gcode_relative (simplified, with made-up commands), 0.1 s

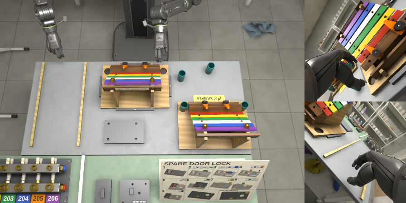R 449 -374 90, 10 0 -100, 98 20 10, 30, tips 13 18 104, 20 61 105, 5 61 106, -8 34 56, -18 33 50. L 487 122 118, 37 13 -92, -93 11 -36, 52, tips 12 -6 104, 20 -72 105, 5 -71 105, -8 -34 55, -18 -33 50. Base. Camera 1126 77 1246, -34 1 -94, 1 100 0

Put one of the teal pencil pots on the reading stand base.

T1 G91 G1 X0.0 Y0.0 Z0.0 A0.0 B0.0 C0.0 S30.3
T2 G91 G1 X10.4 Y15.3 Z-0.8 A1.1 B3.1 C-1.3 S52.4
